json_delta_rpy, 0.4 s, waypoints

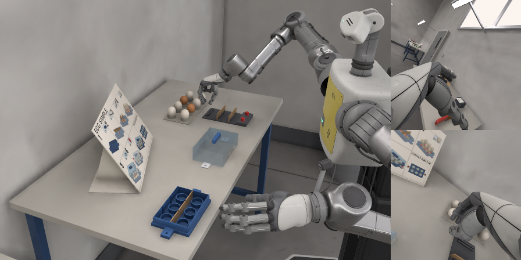R 569 -450 138, 8 -3 -100, 95 -29 9, 14, tips 16 35 134, 26 65 135, 7 66 136, -11 44 71. L 430 578 374, 89 -37 -26, -44 -86 -27, 104, tips 9 10 133, 25 -112 135, 7 -113 135, -11 -113 131. Base. Camera 460 1280 936, 8 -87 -48, -100 -10 1

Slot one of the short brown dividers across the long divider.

{"right": {"position": {"x": -51.8, "y": -112.7, "z": -16.8}, "rotation": {"roll": 0.0, "pitch": 0.1, "yaw": -0.5}, "thumb": {"thumb_x": -0.3, "thumb_y": 0.1, "thumb_z": 0.0}, "middle": {"middle_x": 0.0, "middle_y": 0.1, "middle_z": 0.0}, "ring": {"ring_x": 0.0, "ring_y": 0.0, "ring_z": -0.7}}, "left": {"position": {"x": 0.0, "y": -0.2, "z": 0.1}, "middle": {"middle_x": 0.0, "middle_y": 0.1, "middle_z": 0.0}}, "base": {"forward": 0.0, "left": 0.1, "turn_left": 0.0}}
